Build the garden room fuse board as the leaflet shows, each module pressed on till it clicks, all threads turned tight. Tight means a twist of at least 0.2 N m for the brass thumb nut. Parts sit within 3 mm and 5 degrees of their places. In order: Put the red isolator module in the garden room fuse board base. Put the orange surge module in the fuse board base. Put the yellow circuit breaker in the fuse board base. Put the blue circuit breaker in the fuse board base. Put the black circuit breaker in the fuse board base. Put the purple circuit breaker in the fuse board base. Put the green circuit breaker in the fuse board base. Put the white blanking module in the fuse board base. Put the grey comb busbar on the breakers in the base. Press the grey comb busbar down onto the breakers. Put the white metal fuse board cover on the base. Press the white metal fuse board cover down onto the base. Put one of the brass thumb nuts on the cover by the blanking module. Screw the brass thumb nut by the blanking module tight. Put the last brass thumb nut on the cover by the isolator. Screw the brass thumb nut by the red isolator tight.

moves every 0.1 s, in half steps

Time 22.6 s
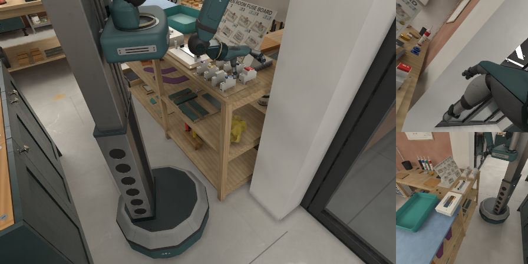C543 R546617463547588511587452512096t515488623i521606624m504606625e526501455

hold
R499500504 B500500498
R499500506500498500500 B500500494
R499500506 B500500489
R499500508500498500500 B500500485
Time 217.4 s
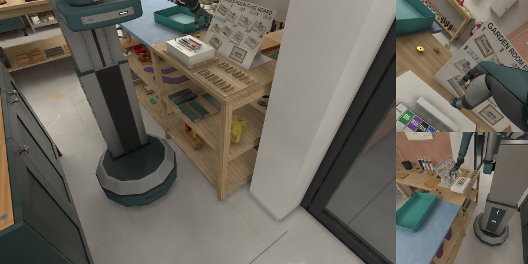C543 R502626598500600500581500559026t515518624i516574625m506543574e447496553

Rt500505499i500495499m500500499 B484500500
Rt501513498i501488498m500500497 B469500500
Rt499497501i499506501m500500501 B454500501
Rm500500502 B445500501
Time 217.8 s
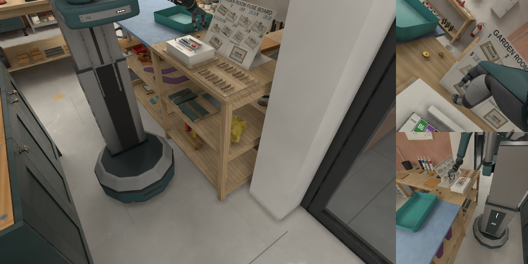C543 R497627604500600500581500559013t516527623i516565624m506543572e440496562

Rm500500502 B440500501
Rm500500501 B441500501
B447500501
Rt500499500 B457500500
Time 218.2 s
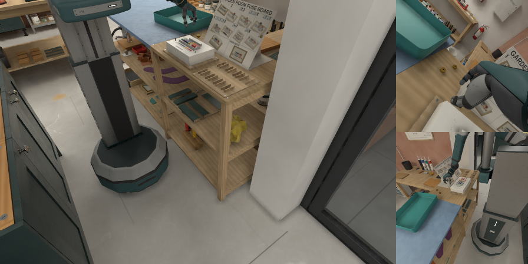C543 R483626625500600500580500559023t515521624i515573625m506543574e427496582

B471500500
B487500500
hold
hold
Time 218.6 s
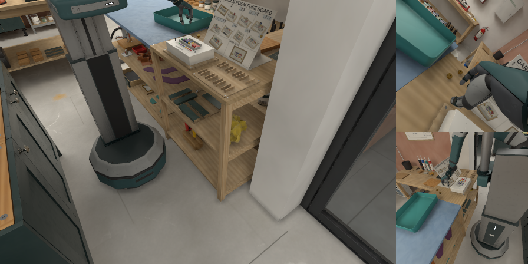C543 R477626633500600500580500559023t515520624i515573625m506543574e423496588

hold
hold
hold
hold
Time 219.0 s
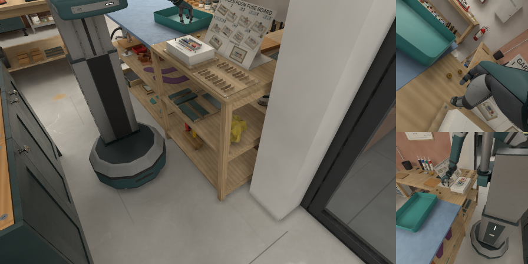C543 R477626633500600500580500559023t515520624i515573625m506543574e423496588

R525500528
R551498560500498500500
R565500576500496500500
R564506572
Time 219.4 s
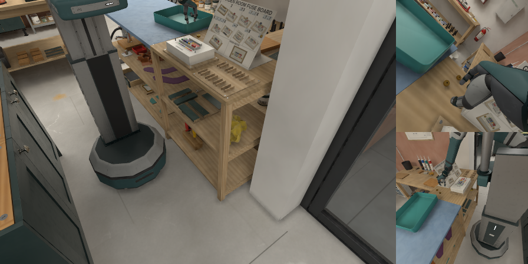C543 R484626640500600500580500560023t515520624i515573625m506543574e424502591

R551530558500498500500
R538558544
R521582525
R508586509502500498500
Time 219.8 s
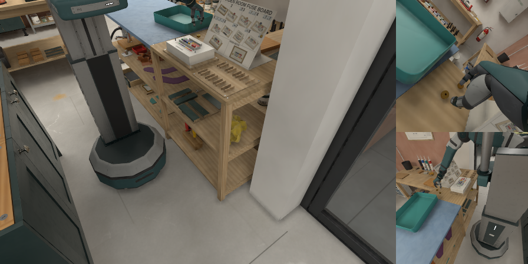C543 R494637652499600499579501561023t515520624i515573625m506543574e428518595

R498558500
R498524498
hold
hold
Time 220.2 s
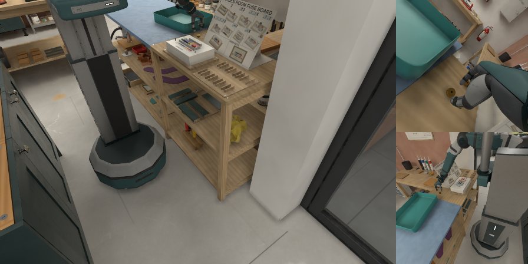C543 R494645652500600500579500561023t515520624i515573625m506543574e429525596

R501522504
R499544508500498498500
R499548506
R501536504
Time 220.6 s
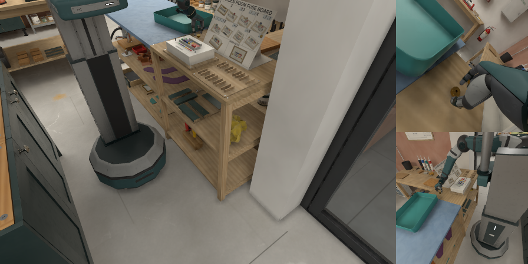C543 R494651653500600500578500562023t515520624i515573625m506543574e429532596

R500520500
hold
hold
R500500500500500500500t500505500i500496500
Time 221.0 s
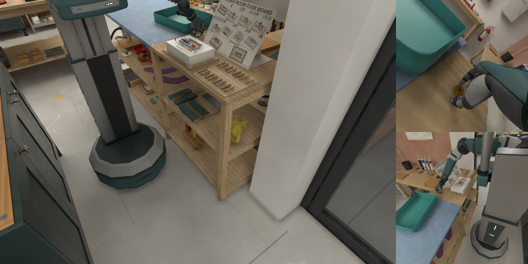C543 R494654653500600500578500562023t515520624i515573625m506543574e429534596

hold
Rt500505500
Rt500504500i500496500
Rt500504500
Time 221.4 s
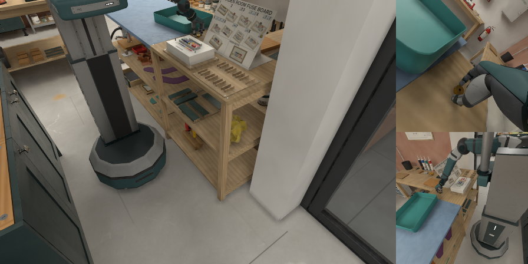C543 R495654653500600500578500562016t515526624i515570625m506543574e429534596

Rt500504500i500496500
Rt500504500i500496500
Rt500504500i500496500
Rt500501500i499500500
Rt500504499i500496499m500500499
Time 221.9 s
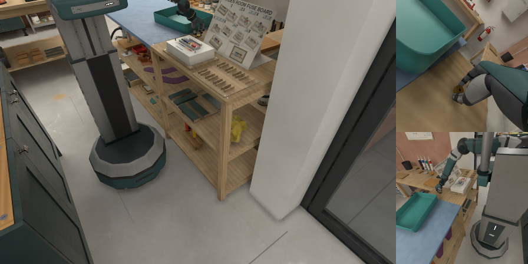C543 R494654653500600500578500562011t515529625i515567625m506543574e429534596

Rt500508498i501492498m500500497
Rt501510497i502490497
Rm500500497
Rt501511497i501490497m500500497
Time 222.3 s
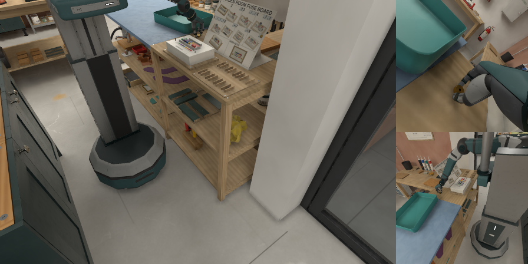C543 R495654653500600500578500562009t515530624i516565625m506543571e429534596

Ri501491498m500500497
Rm500500497
hold
R500494500m500500497
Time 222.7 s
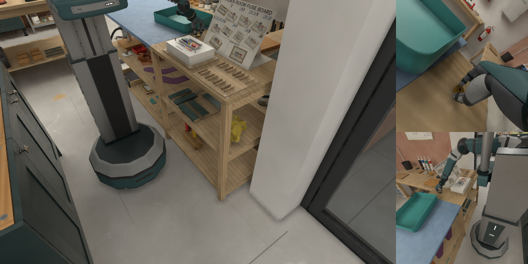C543 R495654653500600500578500562009t515531624i516565625m506544568e429534596

R500472500
R500446500
R500416500t502510497i501490497m500500497
R497400494
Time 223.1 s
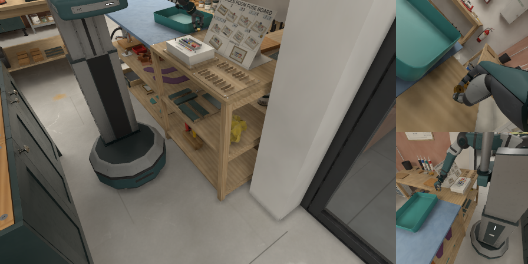C543 R495641653501600500578499562009t515531624i516565625m507544564e429525596

R486400478500502500500
R472416456m500501499
R455450433498504502500
R444482415498506502500
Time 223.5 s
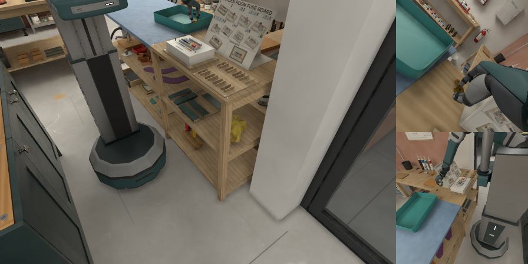C543 R488627643501600500580499561009t515531624i516565625m507544563e425506592

R440500405498508502500
R440502403500508500500
R438500404500508500500
R438500404498510502500
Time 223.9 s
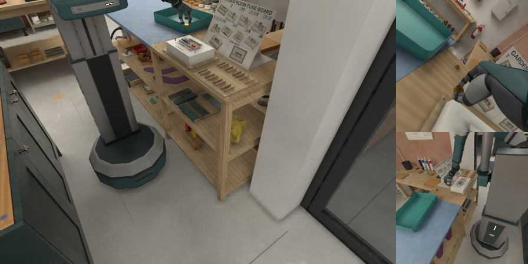C543 R475627624501600501583499556009t515531624i516565625m507545563e424495585

R440502403498510502500
R442504403498510502500
R445514408498510500500
R451522421500510500500
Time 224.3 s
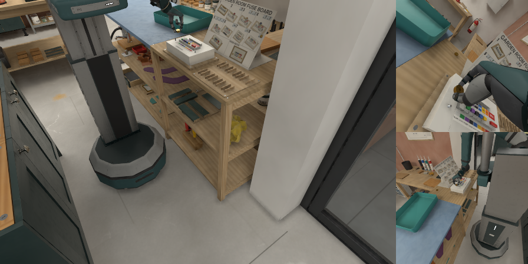C543 R463629605501600500587499549009t515531624i516565625m507545563e424490579

R469520451
hold
hold
R502500498498500502500
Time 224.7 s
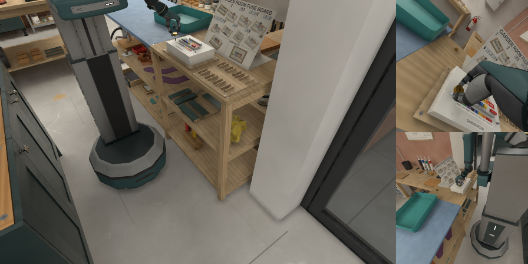C543 R461631601501600500588499548009t515531624i516565625m507545563e426491578

hold
hold
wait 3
R502500500
hold
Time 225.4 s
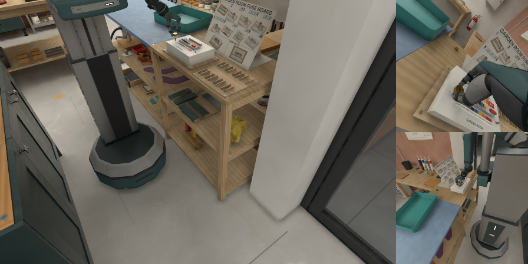C543 R461631601500600500588500548009t515531624i516565625m507545563e426491577

R500500500
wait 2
R496510501502500500500
R494518501
R496516501
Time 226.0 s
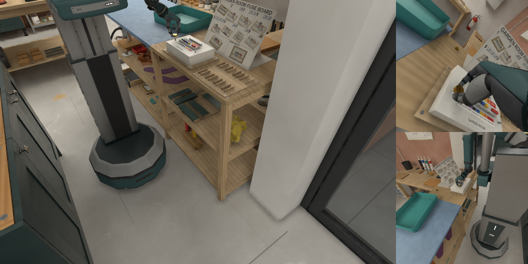C543 R460633601500600500588500548009t515531624i516565625m507545563e427493578

hold
hold
hold
R500506498
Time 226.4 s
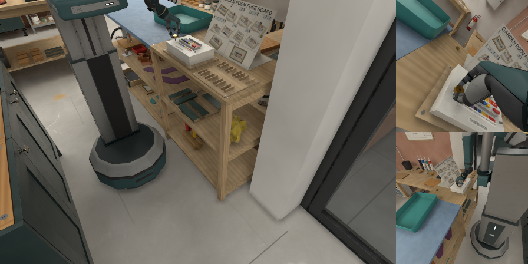C543 R460634601500600500588500548009t515531624i516565625m507545563e427494578

R500510498
R500514500
R500514500
R500510500
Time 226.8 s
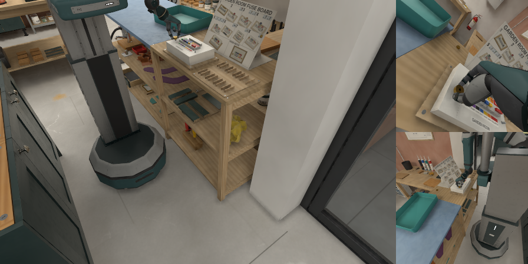C543 R460636601500600500588500548009t515531624i516565625m507545563e428496579

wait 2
R500500500500500500500t502507498i501493498
Rt500502500i500497500
Rt500499500i500501500
Rt500497500i500503500
Rt500495500i500505500
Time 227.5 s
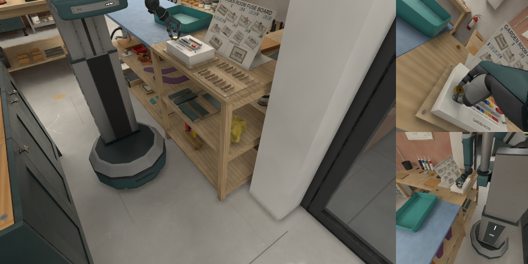C543 R460637601500600500588500548012t515529624i515567625m507545563e428497579

Rt500490500i500510500m500499505
Ri500506500m500498507
Rm500498508
Rm500500506
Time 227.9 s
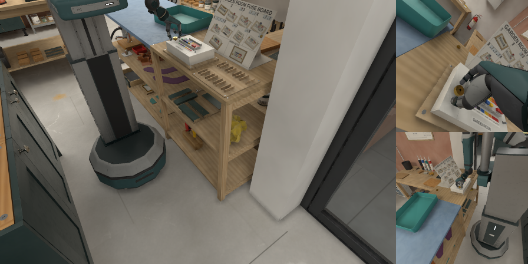C543 R460637601500600500588500548023t515520624i515574625m507543568e429497579

Rm500501505
R498498498
R489496494
R482494489
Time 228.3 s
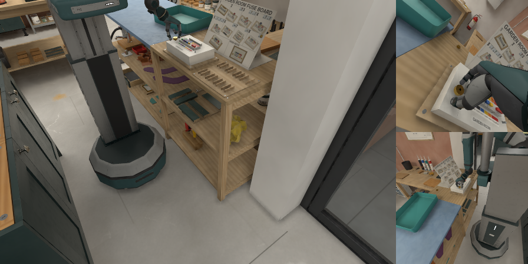C543 R460637600500600500588500548025t515519624i515574625m507543574e428496579

R484496493
hold
R498500498
hold
R497500496i500496500
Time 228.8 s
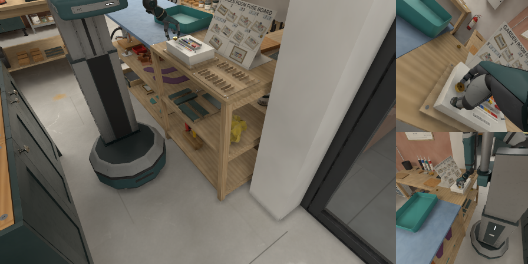C543 R458636599500600500588500547027t515519624i515577625m506544574e428496579

R500500488500502500500i500495500
R500500476500506500500
R493500471500506500500i500493500
R483500473500504500500
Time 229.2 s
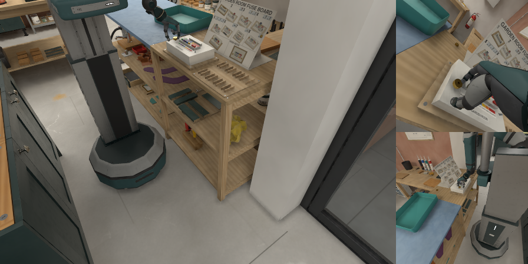C543 R458636596500600500589499545027t515519624i515578626m506544574e429496577

R474500482i501491499
R470500493500498500500
R469500506500496500500i502491499
R473500517500492500500
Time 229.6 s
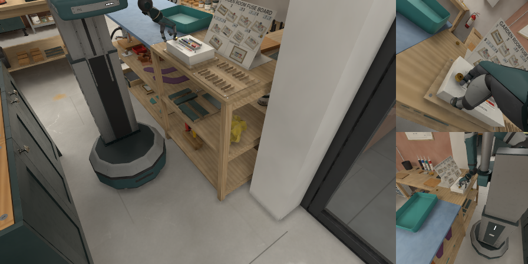C543 R453636594501600501589499545024t515519624i515570625m507543574e429495577

R482502526500492500500
R493502528500492500500i500503500
R505500528500494500500i500505500
R513498524
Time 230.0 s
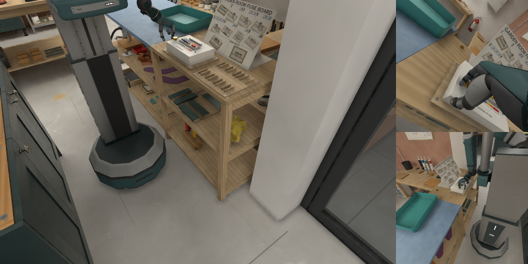C543 R451636599500600500587499550024t515519624i516571625m507544574e427496581

R522498518i499504500
R528500509500502500500i499505501
R528500495500504500500i499504501
R525500483500506500500
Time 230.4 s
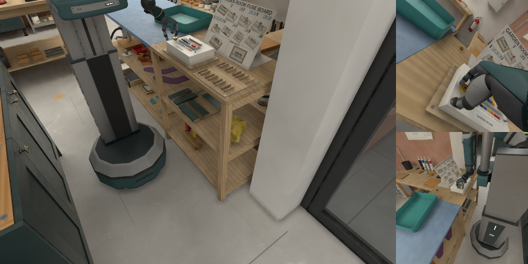C543 R455636601500600500587500550025t515519624i516573625m507544574e427496580

R517500472500508500500
R506500468500508500500
R494500469500506500500
R485500472500504500500i499495499
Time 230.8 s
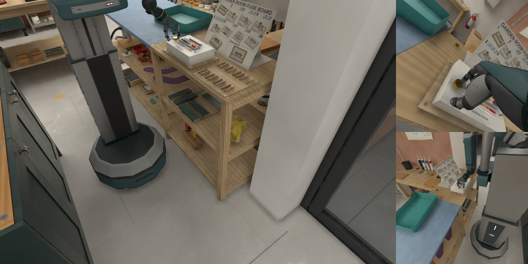C543 R458636596501600500589499545028t515519624i515580626m507544574e429496577

R476500480i500493499
R470500489i500491499
R468502502500496500500i502491499
R470500514500492500500i502490499
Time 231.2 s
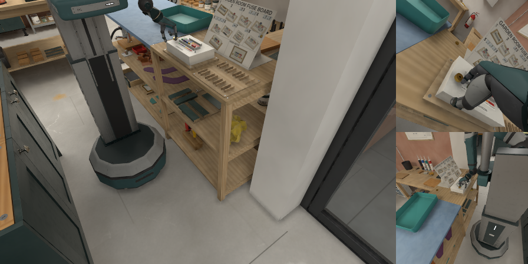C543 R453636593501600501589499545028t515519624i513578625m507544574e429496577

R477502529498490500500i502491499
R485502541498490500500i502494500
R500500535500492500500i501501501
R513500524i500503501
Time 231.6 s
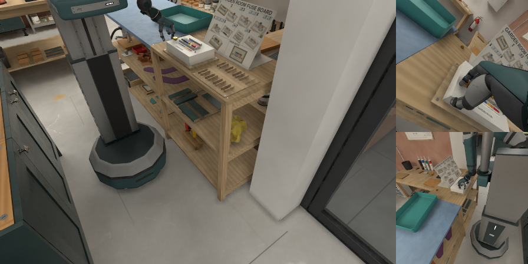C543 R451637599500600500587499550023t515519624i516570625m507544574e427496581

R521498516i500504501
R526500508500502500500i499504500
R528500497500504500500i499505500
R526500485500506500500
